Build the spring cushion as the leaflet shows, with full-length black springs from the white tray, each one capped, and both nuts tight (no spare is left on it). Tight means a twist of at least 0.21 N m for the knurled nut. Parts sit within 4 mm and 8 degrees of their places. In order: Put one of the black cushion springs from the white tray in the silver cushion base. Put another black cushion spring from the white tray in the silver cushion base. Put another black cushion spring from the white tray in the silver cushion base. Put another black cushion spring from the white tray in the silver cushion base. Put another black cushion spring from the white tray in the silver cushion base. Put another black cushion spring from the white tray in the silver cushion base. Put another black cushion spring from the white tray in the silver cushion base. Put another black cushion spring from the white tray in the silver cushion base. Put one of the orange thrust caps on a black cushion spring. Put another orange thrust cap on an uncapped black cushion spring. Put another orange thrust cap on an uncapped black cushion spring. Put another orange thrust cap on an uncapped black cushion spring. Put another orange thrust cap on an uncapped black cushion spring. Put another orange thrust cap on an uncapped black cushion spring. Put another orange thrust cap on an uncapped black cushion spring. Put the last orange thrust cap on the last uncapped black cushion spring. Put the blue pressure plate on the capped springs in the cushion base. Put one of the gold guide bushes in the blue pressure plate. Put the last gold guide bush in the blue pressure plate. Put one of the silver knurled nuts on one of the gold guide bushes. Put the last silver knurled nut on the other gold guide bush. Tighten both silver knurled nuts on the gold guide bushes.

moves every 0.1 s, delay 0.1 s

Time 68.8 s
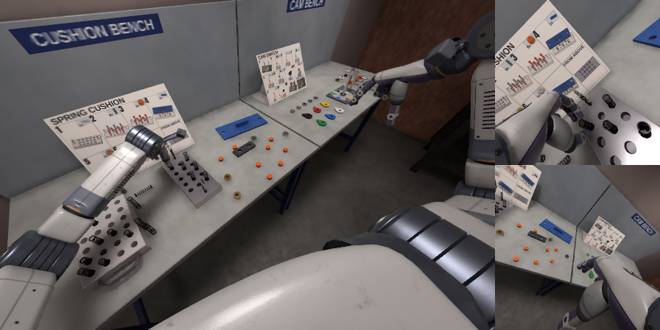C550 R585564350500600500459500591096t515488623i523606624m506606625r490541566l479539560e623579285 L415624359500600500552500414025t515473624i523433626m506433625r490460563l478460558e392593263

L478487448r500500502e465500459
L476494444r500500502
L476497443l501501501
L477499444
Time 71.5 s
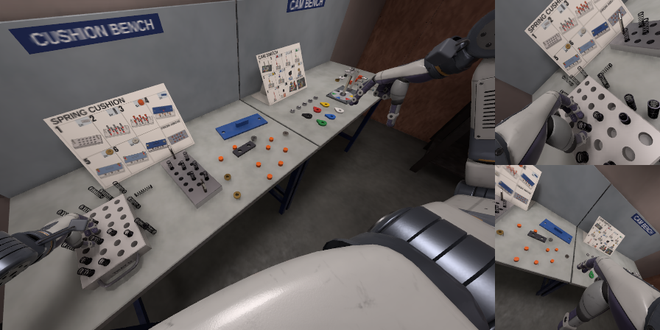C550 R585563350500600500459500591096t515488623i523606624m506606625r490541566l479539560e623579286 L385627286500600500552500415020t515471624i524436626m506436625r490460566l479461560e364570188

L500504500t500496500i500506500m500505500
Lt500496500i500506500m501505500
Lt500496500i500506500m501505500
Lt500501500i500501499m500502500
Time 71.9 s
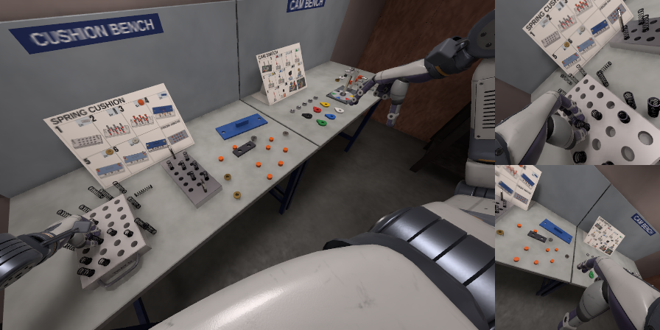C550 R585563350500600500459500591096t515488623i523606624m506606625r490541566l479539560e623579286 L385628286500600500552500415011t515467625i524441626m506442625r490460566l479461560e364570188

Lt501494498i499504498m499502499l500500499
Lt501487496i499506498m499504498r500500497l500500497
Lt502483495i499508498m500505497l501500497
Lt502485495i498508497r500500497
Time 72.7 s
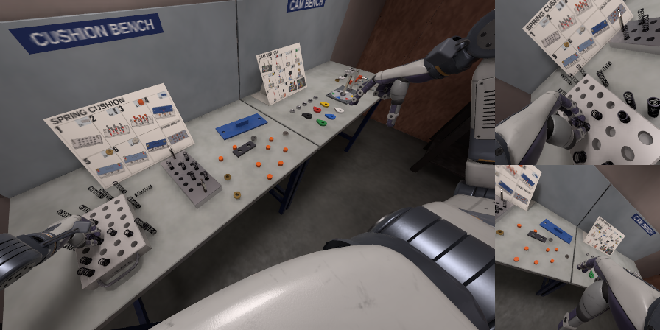C550 R585563350500600500459500591096t515488623i523606624m506606625r490541566l479539560e623579286 L385626286500600500552500415007t515465624i525443626m506443625r490460561l479460555e364569188

L512452510499499499500
L525462521499498497500r500499498l500499498
L536480532499497496500
L543498539499497495500e507543570
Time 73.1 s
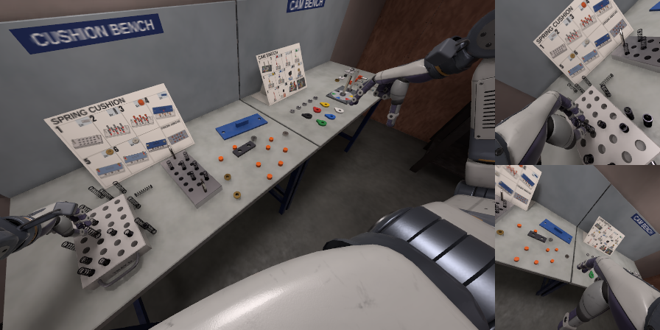C550 R585563350500600500459500591096t515488623i523606624m506606625r490541566l479539560e623579286 L391610291502600500554499416008t515465624i524442626m506443625r490459558l479460553e364576200

L547506542498497495500r500499499l500499499
L548509541499497495500
L548511540499497495500
L547512540499497495500r499499499l500499499
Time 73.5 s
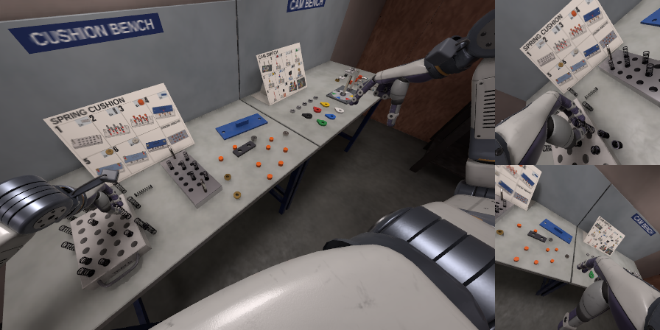C550 R585563350500600500459500591096t515488623i523606624m506606625r490541566l479539560e623578286 L408612306509600499557494418008t515465624i524442626m506443625r490458557l478459552e370590226

L547513541499497495500
L546514541500497495500
L546514540500497495500e533513547
L543513537500497496500e532509541
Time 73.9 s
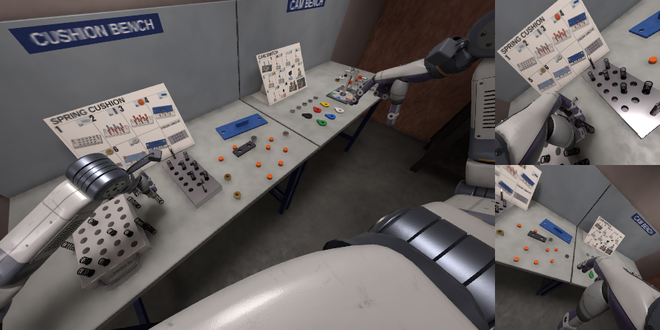C550 R585563350500600500459500591096t515488623i523606624m506606625r490541566l479539560e623578286 L426617321516599498560489421008t515465624i524442626m506443625r490458556l478458551e382597247

L539513533500497496500e531507535
L531512526500498497500
L521511518501499497500
L511508510
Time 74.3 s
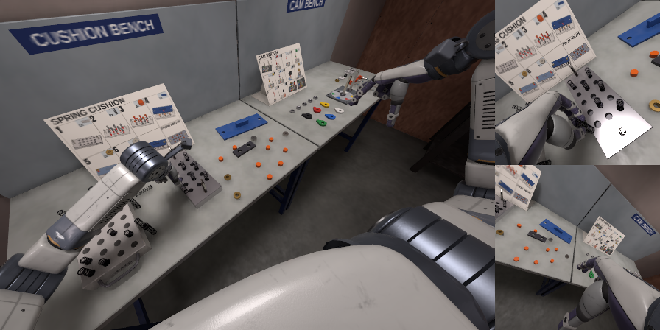C550 R585564350500600500459500591096t515488623i523606624m506606625r490541566l479539560e623579285 L440622333521598497561485423008t515465624i524442626m506443625r490458556l478458551e392600257

hold
L501501500500500500500
hold
hold
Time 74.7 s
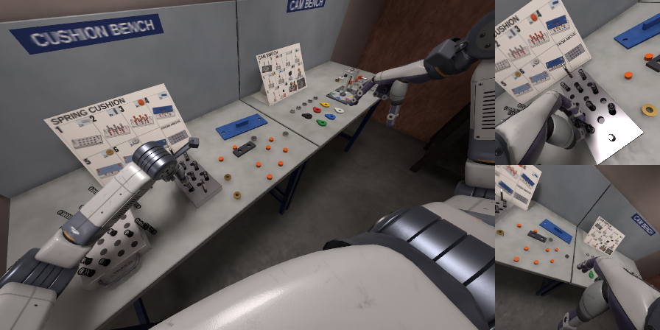C550 R585564350500600500459500591096t515488623i523606624m506606625r490541566l479539560e623579286 L442624335522598498561485422008t515465624i524442626m506443625r490458556l478458551e394601258

hold
L500500500
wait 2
L500501501
L499501501
L499502502
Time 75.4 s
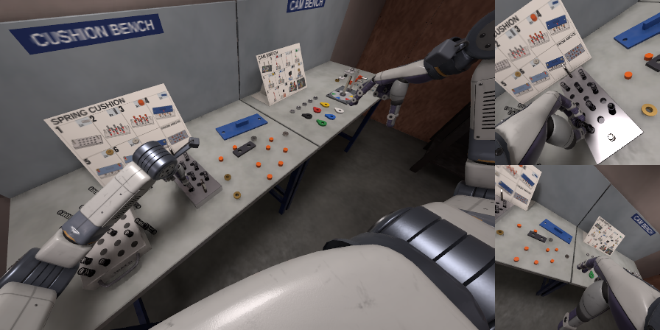C550 R585564350500600500459500591096t515488623i523606624m506606625r490541566l479539560e623579286 L442624335522598498561485422008t515465624i524442626m506443625r490458556l478458551e394601258

L498502502
L497502502
L496502501t502487496i498511496r500499500
L496503501
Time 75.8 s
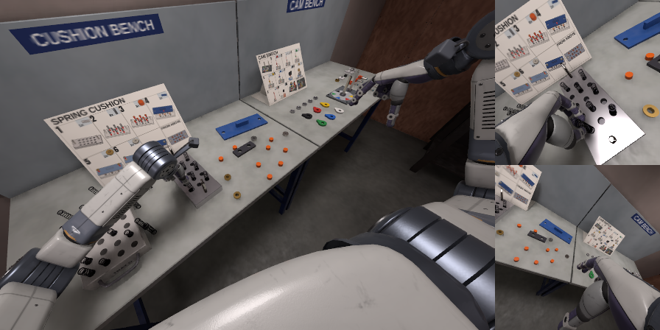C550 R585564350500600500459500591096t515488623i523606624m506606625r490541566l479539560e623579286 L441625335522598498561485422008t515465624i524442626m506443625r490458556l478458551e393601258

L496503500
L495503500
L495502500
L497503501
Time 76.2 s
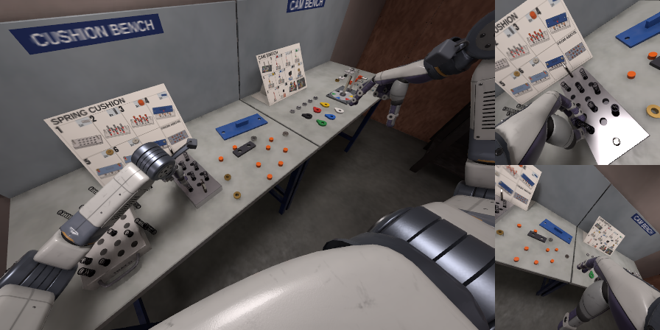C550 R585564350500600500459500591096t515488623i523606624m506606625r490541566l479539560e623579286 L440626336522598498561485422007t515465624i525443626m506443625r490457556l478458551e392601256

L500504500500500502500
L503505500501500504500
L505504500501500505500
L506504500501500506500
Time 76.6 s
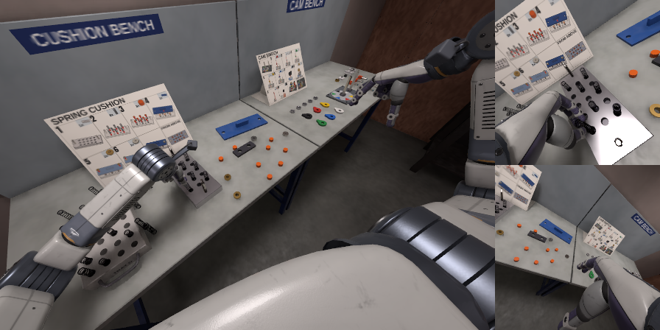C550 R585564350500600500459500591096t515488623i523606624m506606625r490541566l479539560e623579286 L440627336519598499562487422007t515465624i525443626m506443625r490457556l478458551e393601257

L506503500500500507500
L506504499501500508500
L505504500501500508500
L505505499501501508500
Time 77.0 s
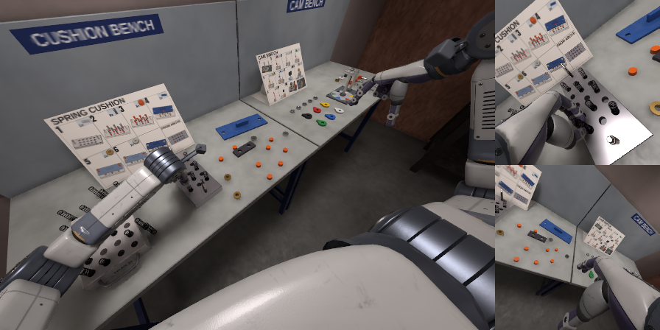C550 R585564350500600500459500591096t515488623i523606624m506606625r490541566l479539560e623579286 L442629335510600499563493422007t515465624i525443626m506443625r490457556l478458551e395601259

L505504500500501507500
L504504500500500506500
L502505500500500504500
L501504500
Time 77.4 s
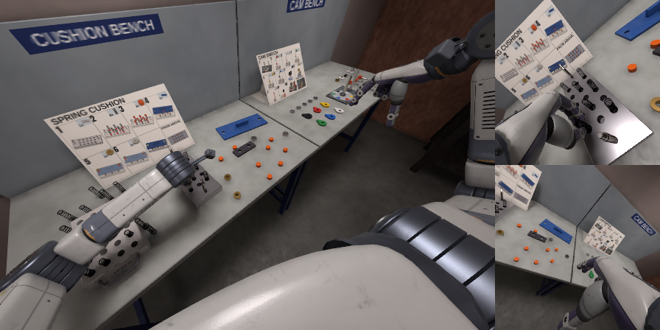C550 R585564350500600500459500591096t515488623i523606624m506606625r490541566l479539560e623579286 L443630335501600500562499422007t515466624i525443626m506443625r490457556l478458551e398601261

hold
hold
L500502500
Lm500504498
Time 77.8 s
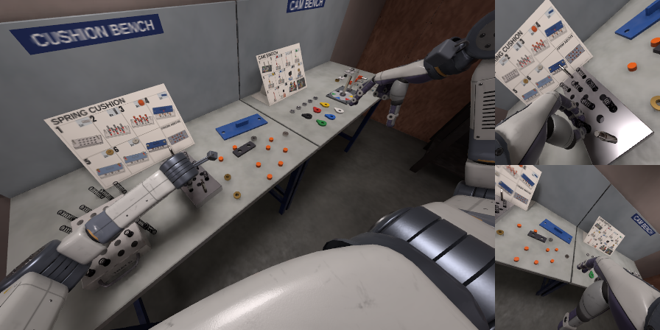C550 R585564350500600500459500591096t515488623i523606624m506606625r490541566l479539560e623579286 L443631335500600500562500422007t515466624i525443626m506444625r490457556l478458551e398601261

Lt502488497i497509497m500504499
L500501500t501495499i499504499m500502500
L500500500t500501500i500499500m500499500
Lt500502500i501497500m500497500
Lt500504500i500495500m500495500
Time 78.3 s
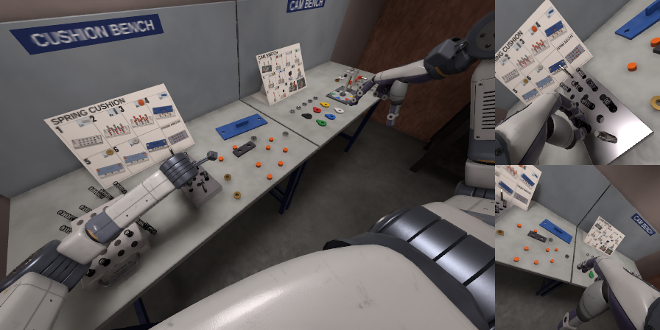C550 R585564350500600500459500591096t515488623i523606624m506606625r490541566l479539560e623579286 L443631335500600500562500422010t515467624i525441626m506443625r490457556l478458551e398601261

Lt500508500i500490499m500491500r500502503l501502502
Lt500506500i499493499r500503504l500501503
Lt500502500r500502506l501502506
Li499500500r500500504l500501504
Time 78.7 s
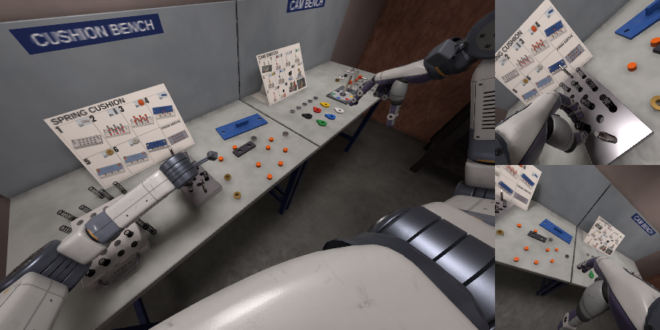C550 R585564350500600500459500591096t515488623i523606624m506606625r490541566l479539560e623579286 L443631335500600500562500422025t515474624i524433625m506434625r490460559l478459553e398601261

L497492496500503500500r500500503
L492479490500507500500r500500502l500500502e483489495
L485472481500512500500r500500502
L479474474500516500500r500500502
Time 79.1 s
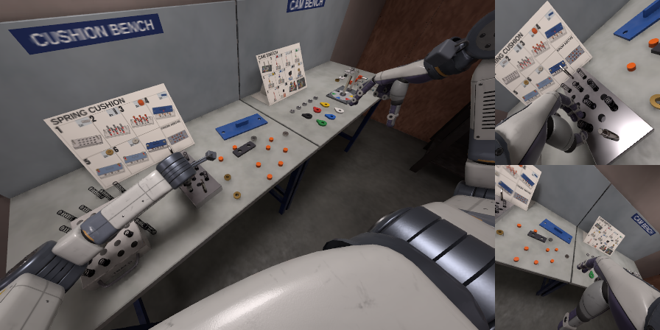C550 R585564350500600500459500591096t515488623i523606624m506606625r490541566l479539560e623579285 L441626333500600500558500418025t515473624i524433625m506433625r490460564l478460557e392598259

L477483469500519500500r500500502l501500501
L475488468500520500500
L476492468500521500500
L476495468499521500500l500501501
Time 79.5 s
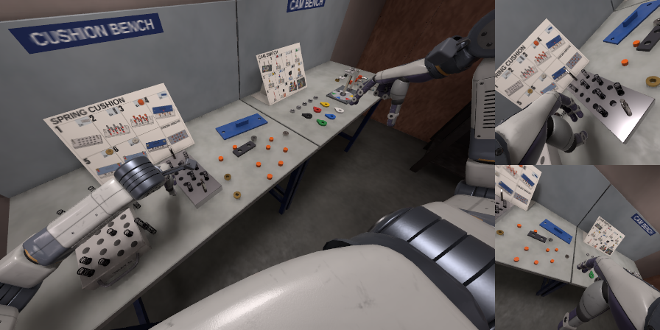C550 R585563350500600500459500591096t515488623i523606624m506606625r490541566l479539560e623579286 L433619322500600501536501407025t515473624i523433625m506433625r490460566l479460559e379594244

L476496467499521500500
L475497468500520499500e472476444
L475498468500520499500
L475499468500520499500
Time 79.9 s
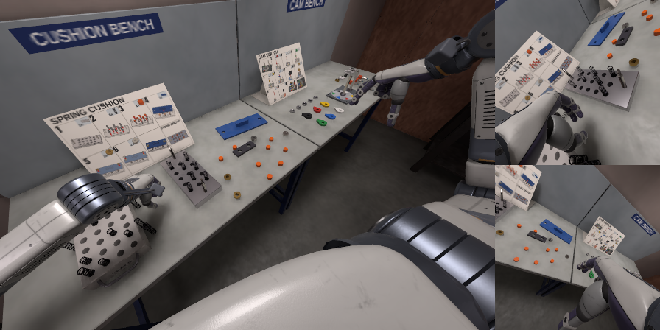C550 R585564350500600500459500591096t515488623i523606624m506606625r490541566l479539560e623579286 L424618310500600500510500400025t515473624i523433625m506433625r490460566l478461559e368586223

L476500468500521499500
L476501468499521500500
L476501468499521500500
L476502468500520500500
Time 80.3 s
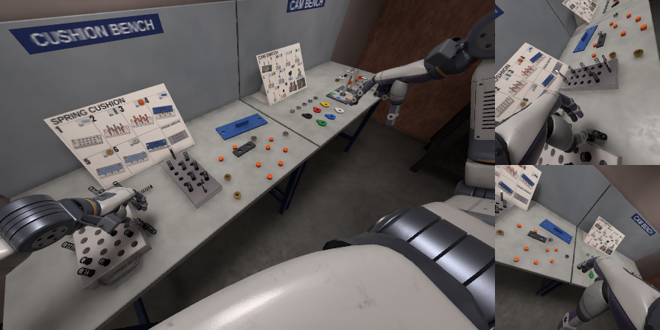C550 R585564350500600500459500591096t515488623i523606624m506606625r490541566l479539560e623579286 L414618297499600500482500402025t515473624i523433625m506433625r490460566l478461560e363574203

L475502468500520499500
L475503468500520499500
L476503469500521499500
L475504469500521500500
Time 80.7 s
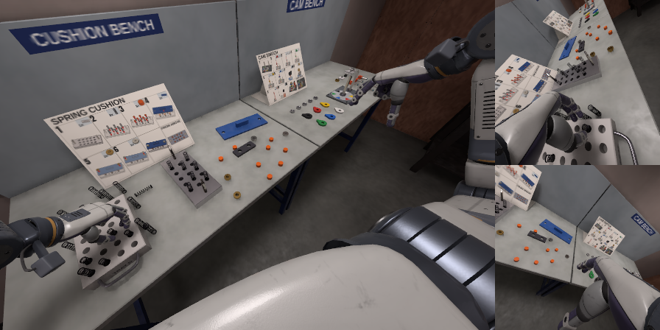C550 R585564350500600500459500591096t515488623i523606624m506606625r490541566l479539560e623579286 L405619285500600500457500410025t515473624i523433625m506433625r490460566l478461560e364562187

L476504469500521500500
L476504468500520500500
L478505470500519500500
L480505474500517500500
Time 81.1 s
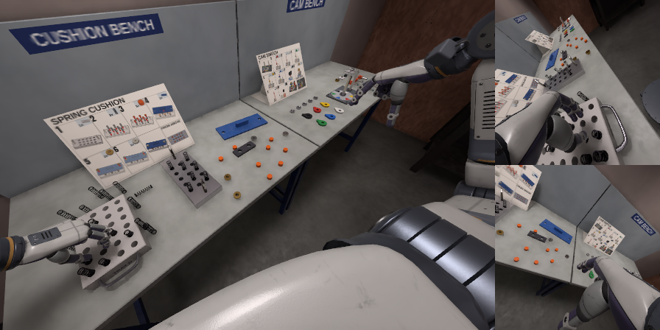C550 R585564350500600500459500591096t515488623i523606624m506606625r490541566l479539560e623579286 L396620274500600500435500424025t515473624i523433625m506433625r490460566l478461560e366553178

L485505480500514499500
L489505486499510499500
L494503492499506500500
hold
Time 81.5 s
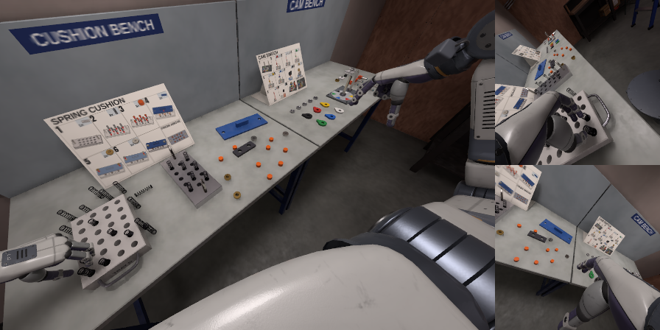C550 R585564350500600500459500591096t515488623i523606624m506606625r490541566l479539560e623579286 L390622266501600500423501436025t515473624i523433625m506433625r490460566l478461560e367550176

hold
L500500500
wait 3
L500506500
L499511500
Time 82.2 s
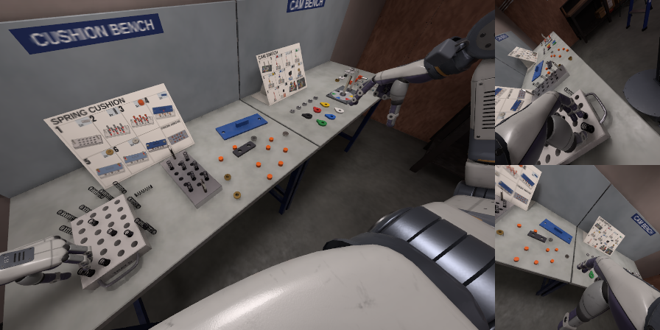C550 R585564350500600500459500591096t515488623i523606624m506606625r490541566l479539560e623579286 L390622266500600500423500437025t515473624i523433625m506433625r490460566l478461560e367550176

L499514499
L499512500t500495500i500504500m500504500
L500510500
L500507500t500495500i500504500m500504500
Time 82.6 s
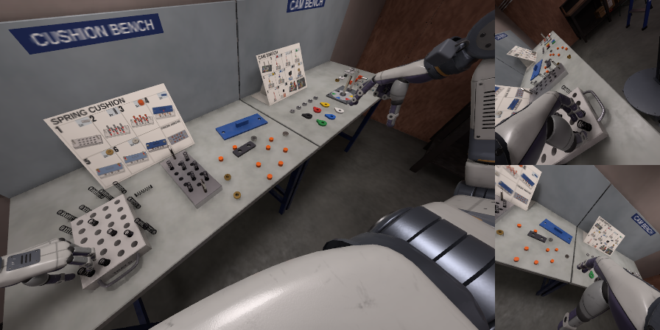C550 R585564350500600500459500591096t515488623i523606624m506606625r490541566l479539560e623579286 L390627266500600500423500437020t515471625i524435625m506435625r490460566l478461560e367552177

Lt500495500i500504500m500504500
Lt500495500i500504500m500504500
L500500500t500495500i500504500m500504500
Lt500501500i500499500m500504500
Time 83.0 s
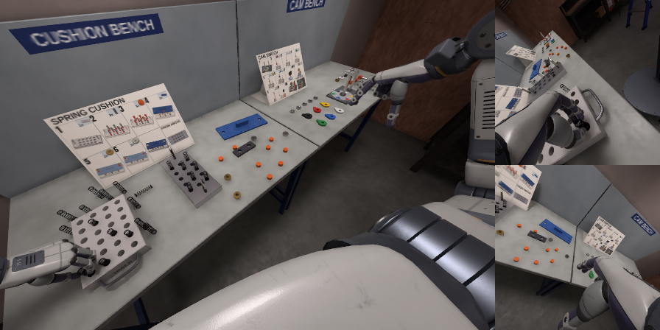C550 R585564350500600500459500591096t515488623i523606624m506606625r490541566l479539560e623579286 L390628266500600500423500437011t515466625i524439626m506440625r490460566l478461560e366552177

Lt501496499i500502500m500501500
Lt501490497i499504499m500502499r500500499l501499499
Lt501487496i499506498m500503498r500500497l501500497
Ll501500497
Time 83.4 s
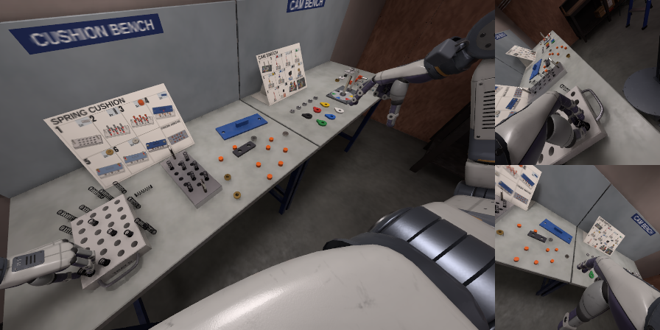C550 R585564350500600500459500591096t515488623i523606624m506606625r490541566l479539560e623579286 L390628266500600500423500437010t515465625i524439626m506441625r490460565l479461559e367552177

Li499507498m500505498r500500497l501500497
L500491500r500500497l501499497
L500474500
L502459505r500500497l500500498
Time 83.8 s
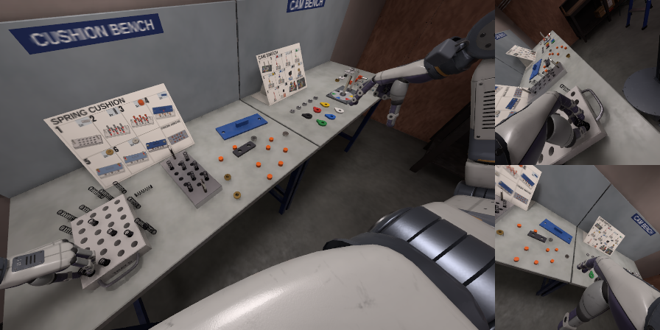C550 R585564350500600500459500591096t515488623i523606624m506606625r490541566l479539560e623579286 L390627266500600500423500437008t515464624i524439626m506441625r490460561l479460555e367551176

L506453512499500500500l500500498
L513461526498500500500r500499497l500500498
L519477540497500500500
L523493551496500500500t501489497r500499498l500499499
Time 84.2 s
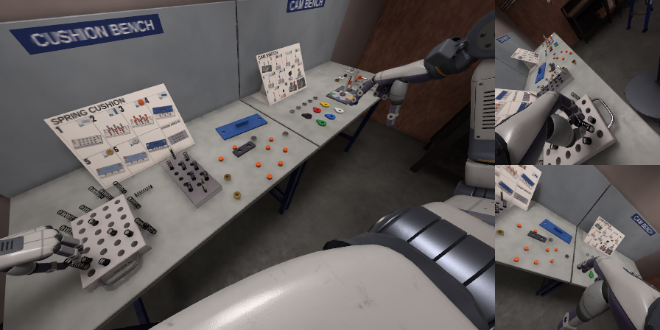C550 R585564350500600500459500591096t515488623i523606624m506606625r490541566l479539560e623579286 L393611272500600499423499437008t515464624i524440626m506441625r490459558l479460552e364556182

L525501555496500500500r500499498e489547566
L526504555496500501500l500499499e494537569
L526505554496500501500t501487496i498508498m499506498r500499499l500499499
L526507554496500501500t501486495i498508497m499506497r499498499
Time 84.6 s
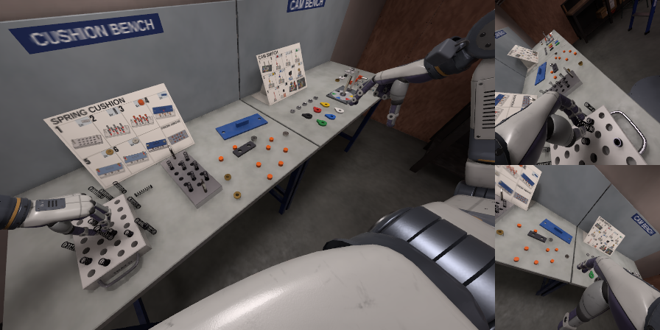C550 R585564350500600500459500591096t515488623i523606624m506606625r490541566l479539560e623579286 L402611292500600493423495437008t515464625i524440626m506441625r490458556l478459551e362572207

L526508554496500500500i498509497
L526509555497500501500m500506497
L526509555497500501500
L526509554497500501500
